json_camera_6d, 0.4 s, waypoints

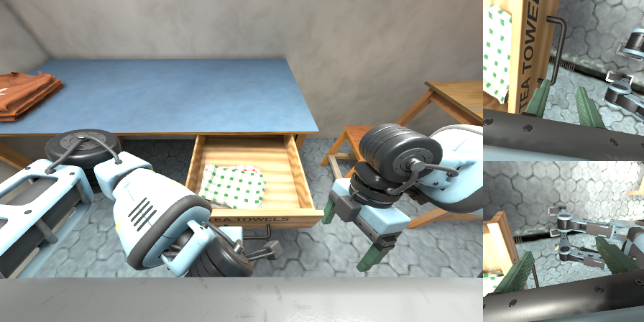R 217 167 343, -5 87 49, 20 49 -85, 96. L -15 223 406, 7 35 93, 0 94 -35, 40. Base. Head 0 52. Camera 1250, 0 -62 -78
{"right": {"position": [0.217, 0.167, 0.343], "rotation": [0.978, -0.052, 0.200, 0.199, 0.491, -0.848], "gripper": 0.096}, "left": {"position": [-0.015, 0.223, 0.406], "rotation": [0.997, -0.026, -0.070, 0.000, 0.937, -0.350], "gripper": 0.040}, "base": [0.000, 0.000, 0.000], "head": [-0.001, 0.902]}

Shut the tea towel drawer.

{"right": {"position": [0.234, 0.164, 0.339], "rotation": [0.979, -0.053, 0.199, 0.199, 0.490, -0.849], "gripper": 0.107}, "left": {"position": [0.008, 0.238, 0.433], "rotation": [0.997, -0.010, -0.073, 0.002, 0.994, -0.107], "gripper": 0.040}, "base": [0.000, 0.000, 0.000], "head": [-0.003, 0.900]}
